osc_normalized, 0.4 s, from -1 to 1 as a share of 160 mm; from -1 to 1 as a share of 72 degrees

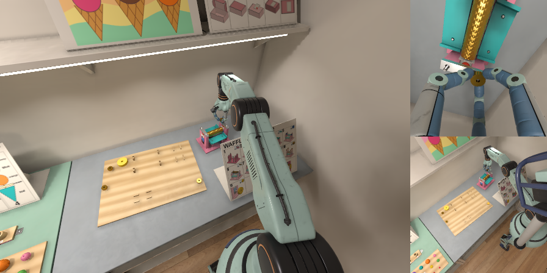R 669 -211 140, 0 0 -100, 99 -10 0, 20, tips 0 -18 146, 14 8 146, -16 11 146. Base. Camera 42 178 754, 63 -28 -72, -40 -91 0

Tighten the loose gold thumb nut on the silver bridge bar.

[-0.002, 0.003, 0.000, -0.001, 0.001, -0.574, 0.93, 0.000, 0.010, -0.006, -0.013, -0.005, -0.013, 0.013, -0.011, -0.012, 0.000, 0.000, 0.000]
